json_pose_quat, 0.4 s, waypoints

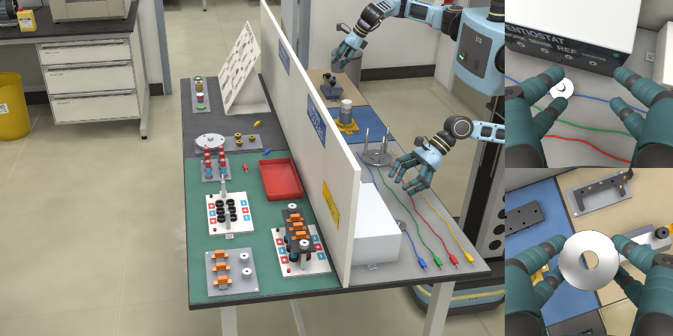R 503 -309 204, 48 -19 -86, -36 -93 0, 42, tips 19 -29 131, 19 29 131, -19 31 130, -19 -31 130. L 541 458 119, 72 15 -68, 23 -97 3, 48, tips 19 32 131, 19 -32 131, -19 -32 131, -19 32 131. Base. Camera 1156 1644 980, -12 -84 -53, -99 16 -2
{"right": {"position": [0.503, -0.309, 0.204], "rotation": [0.050, 0.948, -0.175, 0.260], "gripper": 0.042, "thumb": [0.019, -0.029, 0.131], "index": [0.019, 0.029, 0.131], "middle": [-0.019, 0.031, 0.130], "ring": [-0.019, -0.031, 0.130]}, "left": {"position": [0.541, 0.458, 0.119], "rotation": [0.031, -0.909, -0.112, -0.401], "gripper": 0.048, "thumb": [0.019, 0.032, 0.131], "index": [0.019, -0.032, 0.131], "middle": [-0.019, -0.032, 0.131], "ring": [-0.019, 0.032, 0.131]}, "base": [0.000, 0.000, 0.000]}

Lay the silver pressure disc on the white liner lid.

{"right": {"position": [0.503, -0.309, 0.205], "gripper": 0.027, "thumb": [0.019, -0.017, 0.128], "index": [0.020, 0.007, 0.124], "middle": [-0.018, 0.004, 0.122], "ring": [-0.018, -0.004, 0.121]}, "left": {"position": [0.542, 0.506, 0.095], "rotation": [0.065, -0.908, -0.159, -0.383], "index": [0.019, -0.032, 0.132], "ring": [-0.019, 0.032, 0.132]}}
